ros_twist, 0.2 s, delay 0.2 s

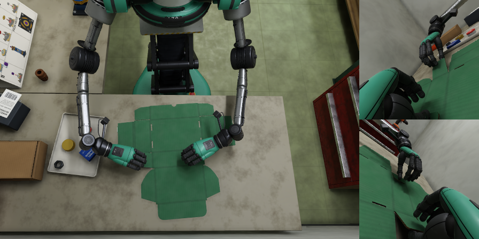R 610 -170 35, 16 45 -88, 30 82 48, 24, tips 15 27 125, 21 66 125, 4 66 125, -12 67 122, -28 69 109. L 609 29 36, 20 -54 -82, -28 77 -57, 22, tips 16 -29 124, 21 -66 126, 4 -66 125, -12 -66 122, -28 -69 109. Base. Camera 831 -54 1111, -33 5 -94, 7 100 3

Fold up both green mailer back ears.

right_twist: {linear: {x: -0.002, y: 0.133, z: 0.072}, angular: {x: 0.14, y: -0.03, z: 0.00}}
right_gripper: {position: 0.023}
right_thumb: {thumb_x: 0.000, thumb_y: 0.002, thumb_z: -0.005}
right_index: {index_x: 0.000, index_y: 0.000, index_z: 0.000}
right_middle: {middle_x: 0.000, middle_y: 0.000, middle_z: 0.000}
right_ring: {ring_x: 0.000, ring_y: 0.000, ring_z: 0.000}
right_little: {little_x: 0.000, little_y: 0.000, little_z: 0.000}
left_twist: {linear: {x: 0.000, y: 0.000, z: 0.000}, angular: {x: 0.00, y: 0.00, z: 0.00}}
left_gripper: {position: 0.030}
left_thumb: {thumb_x: -0.006, thumb_y: 0.001, thumb_z: 0.000}
left_index: {index_x: 0.000, index_y: 0.000, index_z: 0.000}
left_middle: {middle_x: 0.000, middle_y: 0.000, middle_z: 0.000}
left_ring: {ring_x: 0.000, ring_y: 0.000, ring_z: 0.000}
left_little: {little_x: 0.000, little_y: 0.000, little_z: 0.000}
cmd_vel: {linear: {x: 0.000, y: 0.000}, angular: {z: 0.00}}
